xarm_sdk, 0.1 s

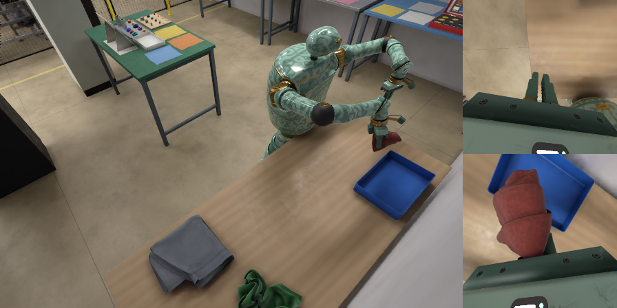R 541 -63 1038, 30 4 -95, 61 -77 16, 12. L 408 281 1040, 0 1 -100, -31 -95 -1, 9. Base. Camera 725 -1112 1975, -52 41 -75, 68 73 -6
right.set_servo_cartesian([541.0, -63.3, 1038.1, 170.3, -15.0, 40.8])
right.set_gripper_position(90)
left.set_servo_cartesian([408.4, 281.5, 1040.0, -179.6, 0.2, -17.9])
left.set_gripper_position(68)
base.move(0.0, 0.0, 0.0)

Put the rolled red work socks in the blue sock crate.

right.set_servo_cartesian([545.7, -65.9, 1032.6, 175.1, -15.7, 31.5])
right.set_gripper_position(48)
left.set_servo_cartesian([408.4, 281.3, 1040.1, -179.6, 0.2, -17.9])
left.set_gripper_position(73)
base.move(0.1, 0.0, 0.0)
